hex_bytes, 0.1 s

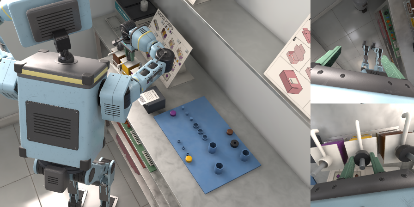R -132 1416 1571, 1 100 0, -63 1 77, 41. L -561 1171 1469, 0 100 0, 97 0 -22, 110. Base. Camera 1578, 1 76 65, 100 -1 0

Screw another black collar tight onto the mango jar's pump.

8097FF8007FE803A7EB50800800800800800800000800800800
